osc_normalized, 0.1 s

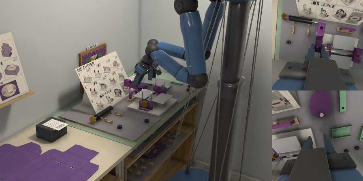R 449 -157 124, 0 0 -100, 0 -100 0, 38. L 371 170 214, 41 2 -91, -2 -100 -3, 21. Base. Camera -625 1845 1001, 47 -79 -39, -86 -52 1

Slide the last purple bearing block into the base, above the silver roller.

[0.000, 0.000, 0.000, 0.000, 0.000, 0.000, 0.18, -0.090, -0.120, -0.010, -0.008, -0.004, 0.003, 1.00, 0.000, 0.000, 0.000]
